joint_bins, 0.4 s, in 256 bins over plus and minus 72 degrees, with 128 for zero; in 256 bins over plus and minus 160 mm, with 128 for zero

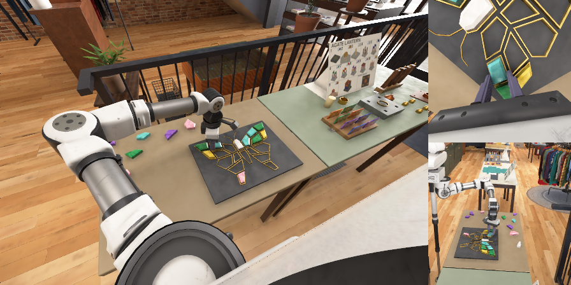R joints -29 99 98 111 84 80 34, 655 -206 32, 0 0 -100, -90 44 0, 31. Torso joints 626. Base. Camera 241 -31 574, 59 -26 -76, -40 -92 0

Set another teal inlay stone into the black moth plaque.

128 128 128 128 129 128 128 107 128 128 128 128
